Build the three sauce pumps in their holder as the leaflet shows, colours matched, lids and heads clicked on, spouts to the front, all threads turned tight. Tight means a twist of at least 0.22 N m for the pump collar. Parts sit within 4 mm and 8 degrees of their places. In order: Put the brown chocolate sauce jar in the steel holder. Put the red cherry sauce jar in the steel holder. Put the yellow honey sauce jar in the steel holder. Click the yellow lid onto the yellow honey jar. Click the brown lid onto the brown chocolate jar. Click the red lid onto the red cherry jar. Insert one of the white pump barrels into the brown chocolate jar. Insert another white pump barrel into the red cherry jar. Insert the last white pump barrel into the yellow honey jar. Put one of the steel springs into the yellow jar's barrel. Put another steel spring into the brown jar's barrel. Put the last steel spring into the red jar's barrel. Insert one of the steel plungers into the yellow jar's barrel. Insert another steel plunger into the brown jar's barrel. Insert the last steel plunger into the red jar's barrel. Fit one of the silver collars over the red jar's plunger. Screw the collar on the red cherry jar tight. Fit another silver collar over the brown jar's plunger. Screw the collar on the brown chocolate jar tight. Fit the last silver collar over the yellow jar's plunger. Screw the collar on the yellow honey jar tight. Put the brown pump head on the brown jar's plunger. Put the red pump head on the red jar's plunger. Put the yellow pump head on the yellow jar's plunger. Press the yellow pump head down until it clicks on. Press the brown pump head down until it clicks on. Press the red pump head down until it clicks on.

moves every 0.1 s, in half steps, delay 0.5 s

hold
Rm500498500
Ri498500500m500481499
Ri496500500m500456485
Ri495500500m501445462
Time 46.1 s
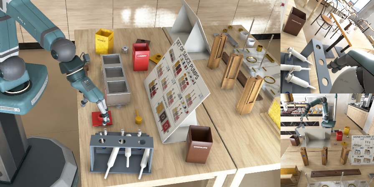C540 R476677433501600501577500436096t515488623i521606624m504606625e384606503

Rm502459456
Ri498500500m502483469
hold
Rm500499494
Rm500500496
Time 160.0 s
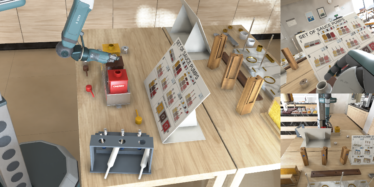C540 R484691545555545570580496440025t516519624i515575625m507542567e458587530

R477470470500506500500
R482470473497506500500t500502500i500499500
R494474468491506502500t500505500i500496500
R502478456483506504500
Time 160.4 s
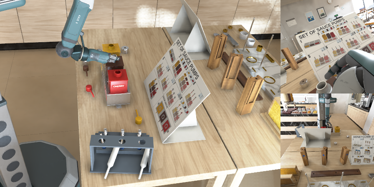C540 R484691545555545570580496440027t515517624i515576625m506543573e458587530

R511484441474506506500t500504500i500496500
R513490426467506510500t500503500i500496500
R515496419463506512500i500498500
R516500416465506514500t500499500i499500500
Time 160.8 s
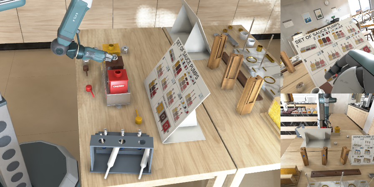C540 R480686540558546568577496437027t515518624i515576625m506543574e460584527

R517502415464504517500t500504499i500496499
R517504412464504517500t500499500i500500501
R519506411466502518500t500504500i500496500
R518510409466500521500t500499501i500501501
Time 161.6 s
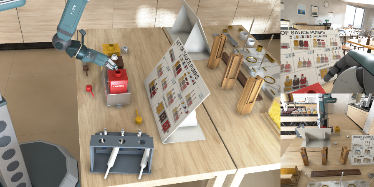C540 R485684510552577537575480436016t515525624i515569625m506543574e461567504

R520512402474490528500
R520512402474488528500
R521512401476486528500
R521514401476484528500
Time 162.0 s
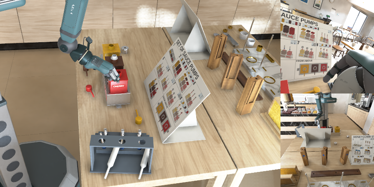C540 R489687491539590518579477443013t515527624i516567625m506543574e458560491

R520516402479482528500
R520518402482482528500
R519520405483482527500
R517522412485480526500
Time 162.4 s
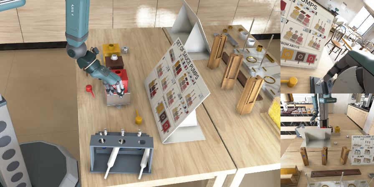C540 R492690471520598501586483453017t515524624i516569625m506543574e454555481

R511528433490484519500
R506534458493490511500
R498548476
R494560484498500501500
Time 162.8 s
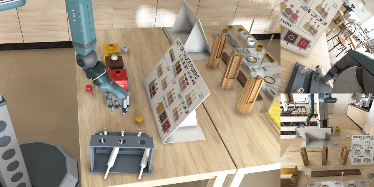C540 R496694451501599488594495465017t515524624i516570625m506543574e451556473

R493562488500502500500
R493556488
R495538491499502498500
R497516497
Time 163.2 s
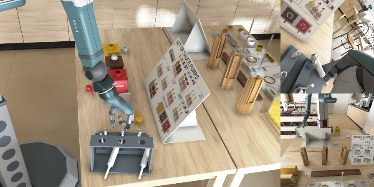C540 R498701436488597479597507476017t515524624i516570625m506543574e448566467

hold
hold
hold
hold
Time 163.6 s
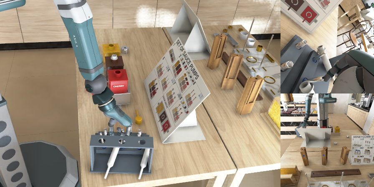C540 R497711433487597479597507475017t515524624i516570625m506543574e448576466

R496520495
R494540492
R492546491500502500500
R495536491
R498522494
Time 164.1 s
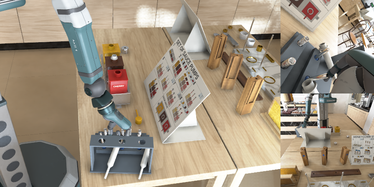C540 R497714433488597479597507475017t515524624i516570625m506543574e447578466

hold
hold
Rt500505500i500494500
Rt500502500i500496500
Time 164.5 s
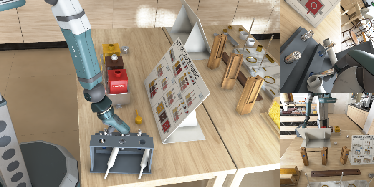C540 R496720432487597479596507474017t515524624i516570625m506543574e446584465

Rt500508498i500492498m500500499
Rt500504500i500495500m500500501
Rt500502501m500500501
Rt500501500i500497499
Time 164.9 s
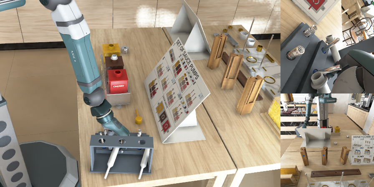C540 R496723431487597479596507474017t515524624i516570625m506543574e445588465

Rt501510497i502490496m500500497
Rt502519493i503483493
Rt502519493m500500497
Rt502520493i503482493m500500497
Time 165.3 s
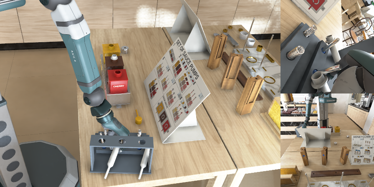C540 R496723431487597479596507474008t515530623i516563625m506543573e445588465

Rm500500497
Ri502481493m500500497
Rm500500497
hold
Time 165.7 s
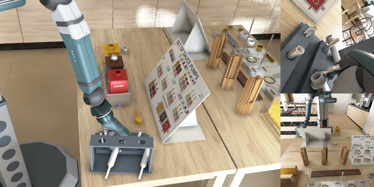C540 R496723431487597479596507474006t516531624i516561624m506543572e445588465

R500496500m500500497
R500488500
R500476500m500500497
R498460501
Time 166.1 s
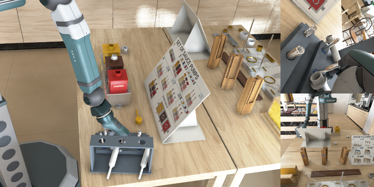C540 R496723431487597479596507474006t515532623i518561625m506544569e445588465

R500446500
R500440500t503519494m500501499
R502440506
R505442519500496500500
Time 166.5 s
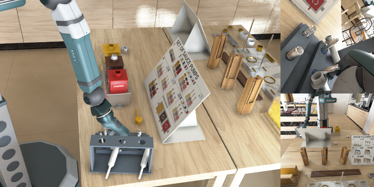C540 R496722431487597479596507474006t515532623i516561625m506544565e446586465

R510450536500492500500
R515462558501488502500
R519472573501486502500
R523476580500484500500
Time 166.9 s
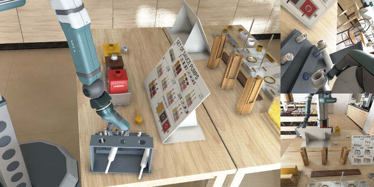C540 R496712431488597479596506474006t515531623i516561625m506544563e447576465

R523478580500484500500
R520480577500484500500
R518478568500486500500
R512476548502492499500
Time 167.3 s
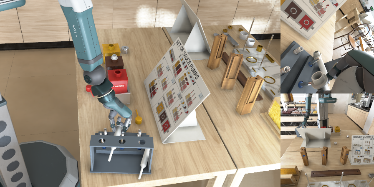C540 R498701438489597478597506479006t515532624i516561625m506545563e449565468

R506472532505502496500
R495464531509512489500
R491456536513518484500
R486454543516524481500
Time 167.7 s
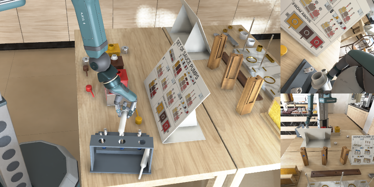C540 R503696456492597476599506491006t515532624i516561625m506545563e454558479

R486458546520524480500
R486462546522526479500
R486464546523524478500
R485466547523522478500
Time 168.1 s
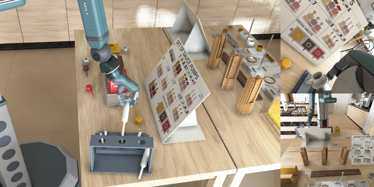C540 R503691462495598479599503490006t515532624i516561625m506545563e454553481

R485468547523522478500
R485468547524522479500
R485470547526520478500
R485470547526518478500
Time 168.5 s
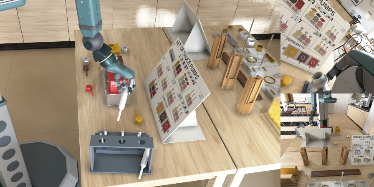C540 R501682472507599492596492473006t515532624i516561625m506545563e453545485

R486472548527518480500
R486472548529516478500
R486474548529516478500
R485474547530514480500
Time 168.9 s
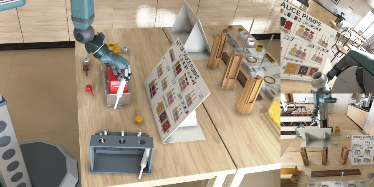C540 R498675482522597507588483456006t516532624i516561625m506545563e453541490

R485476547531514481500
R486476548533512480500
R486478548533510480500
R487480547533510480500
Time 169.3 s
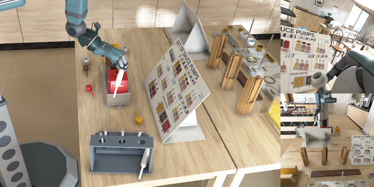C540 R496668492538590521578480441006t516532624i516561625m506545563e454540494

R487484547534508482500
R487488547533506483500
R486494543532504486500
R491504533527504488500
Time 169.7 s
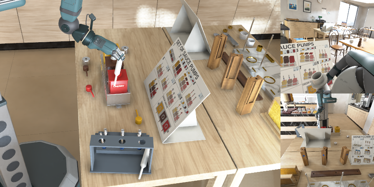C540 R493663502553577535569484430006t516532624i516561625m506545563e455541499

R495512522519502492500
R498510513
hold
hold
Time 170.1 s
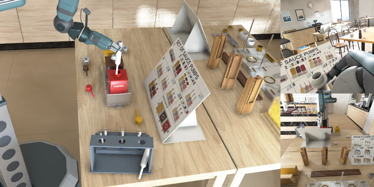C540 R491658511564560548563493423006t516532624i516561625m506545563e458545505

R501522502
R501546502
R501566502
R500568500
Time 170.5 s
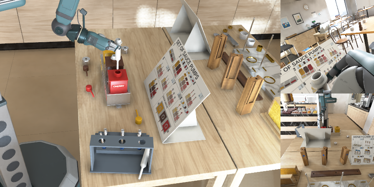C540 R490659517569548554562500421006t516532624i516561625m506545563e459551509

R500560500
R499550498
R499544498
R499544498
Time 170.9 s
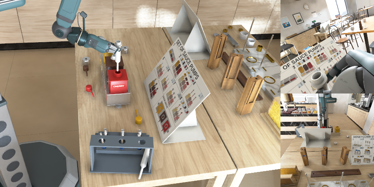C540 R490664517569548554562500421006t516532624i516561625m506545563e460556509

R499548498
R499552498
R500550500
R500540500
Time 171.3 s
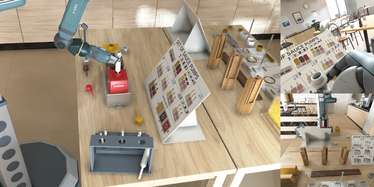C540 R490676517569548554562500422006t516532624i516561625m506545563e462569509

R499522498
hold
Rt504519493i503482493
R500500500
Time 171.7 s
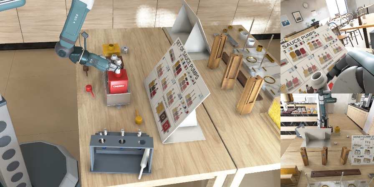C540 R490686517569548554562500421006t516532624i516561625m506545563e461579509

Rt502515495i501486495
Rt500505499i500495499
R500498500t499499500i500501500
R500496500t499497500i501503500
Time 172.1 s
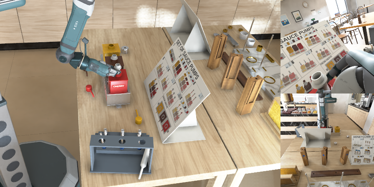C540 R490692517569548554562500421006t516532624i516561625m506545563e461584509

Rt499495500i500504500
Rt499487500i499513500m500499505
Ri499511500m500498507
Rt500493500m500498507
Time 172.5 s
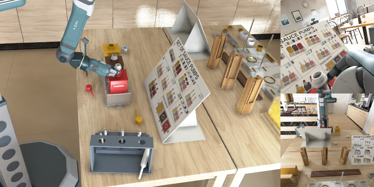C540 R490692517569548554562500421007t516531624i515562625m506545563e461584509

Ri500502500m500500506
Rm500501505
hold
hold
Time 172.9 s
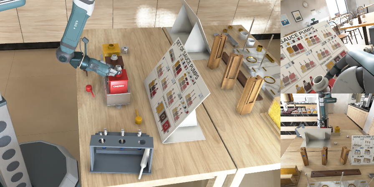C540 R490691517569548554562500421016t515525624i516568625m506544564e461584509

R487486490500502500500
R476476481500504500500
R472472479500506500500
R476472481499506498500t500504500i500496500
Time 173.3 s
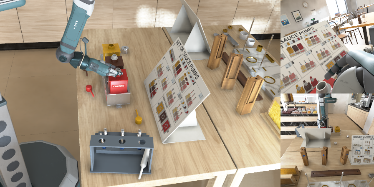C540 R490691517569548554562500421026t515518624i515576625m506543573e461584509

R485466479500506500500
R492458472500508500500t500504500i500496500
R492450457500512500500t500503500i500496500
R491442440500516500500t500501500i500499500
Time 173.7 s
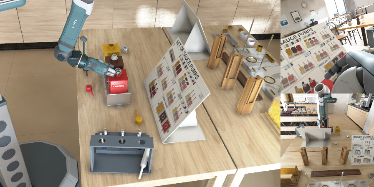C540 R488689515569549553561500420027t515518624i515576625m506543574e461582508

R489440428500520500500t501508499i501492499m500500498
R488442424500522500500t500501500i500498500m500501500
R488446424500522497500t501509498i501490498m500500498
R489450428500520497500t500501500i500498500m500500501
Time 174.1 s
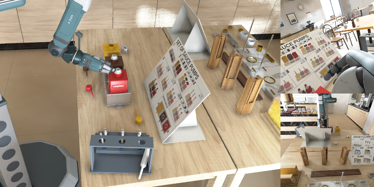C540 R484680509572549549556500417021t515522624i515572625m506543574e461574502

R491462440500516500500t499498501i499503501
R494472455500512500500
R497486474m500500501
hold
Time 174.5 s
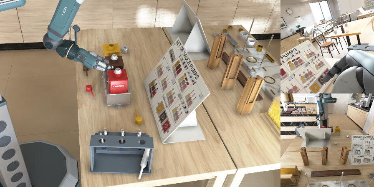C540 R482670496577549540546500411014t516526624i516567625m506544573e459564493

Rt500499500
R500500500500500500500
hold
R500504500
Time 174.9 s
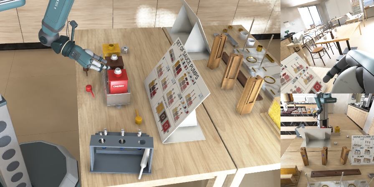C540 R481661484582549531535500406015t515526624i515568625m506544574e455556484

R500514500e500516500
R500528500e500528500
R500538500e500538500
R500544500e500546500
R500550500e502552499
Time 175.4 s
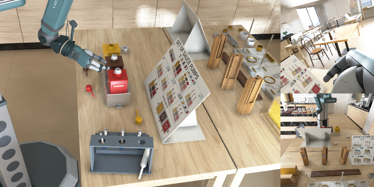C540 R480661483582548530534500406016t515525624i515569626m506543574e455555483

R500546500e500546500
R500544500e500542500
R499546498e500546500
R497542500e500544500
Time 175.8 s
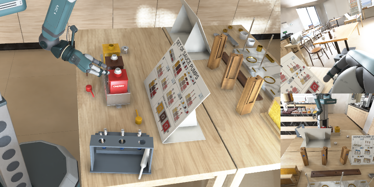C540 R480667483582548530534500406016t515525624i515569626m506543574e455560483

R500538500e500538500
R500538500e500536500
R500542500e500542500
R500542500e500542500
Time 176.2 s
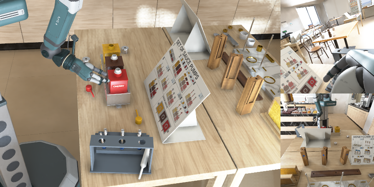C540 R481677483582548530534500406016t515525624i515569626m506543574e455570482

R500542500e500542500
R500540500e500540500
R500538500e500538500
R500536500e500536500
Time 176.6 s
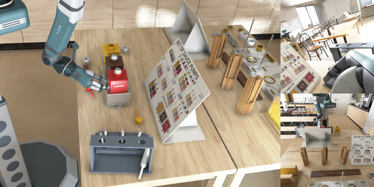C540 R480685482582548529534500406016t515525624i515569626m506543574e455579482

R500538500e500538500
R500540500e500540500
R500538500e500538500
R500534500e500534500
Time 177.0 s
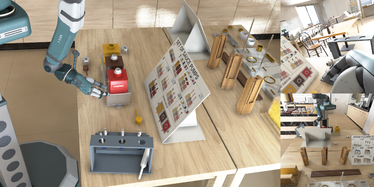C540 R480694483582548529534500406016t515525624i515569626m506543574e455588482

R500534500e500534500
R500536500e500536500
R500536500e500536500
R500528500e498528501
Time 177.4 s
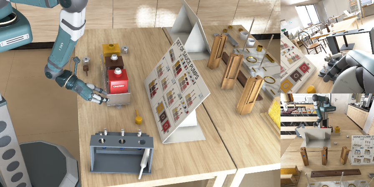C540 R481702483582548530534500406016t515525624i515569626m506543574e455595482

R500520500e497518500
hold
hold
hold
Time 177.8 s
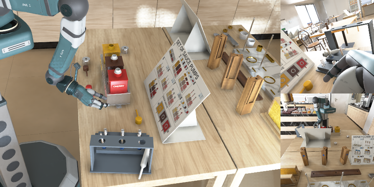C540 R481709483582548530534500406016t515525624i515569626m506543574e455603482

hold
hold
R509496492494498505500
R523492483486494512500
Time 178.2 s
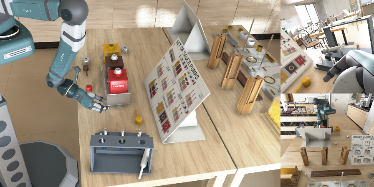C540 R481713483582549530534500406016t515525624i515569626m506543574e455607483

R538488473480492520500
R545486467475488523500
R548484464474486525500
R547484463475486526500
R547484463475484526500
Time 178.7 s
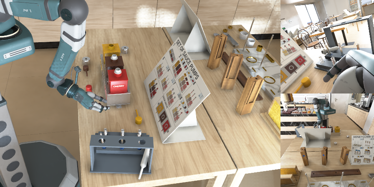C540 R481712482582550529534499406016t515524624i515569626m506543574e455606482

R547484463475484526500
R547486463475482526500
R549484462477482525500
R549484462477480525500
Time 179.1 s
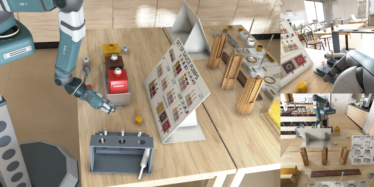C540 R489710476571566526542490410016t515524624i515569626m506543574e451594482

R549484462477480525500
R546486461478480524500
R546486461479478525500
R546486461479478525500
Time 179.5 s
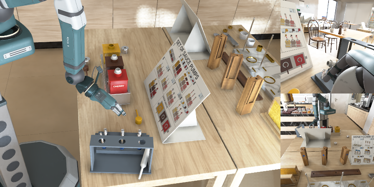C540 R499708468555581520555483418016t515524624i515569626m506543574e446584482

R545486460481476524500
R545488460481476524500
R543490458481476524500
R543494458482476523500
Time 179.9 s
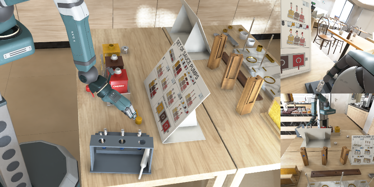C540 R508706460537592512569482430016t515524624i515569626m506543574e443579482

R543500458482474523500
R542516460484474521500
R537532461486476520500
R526544472490482513500
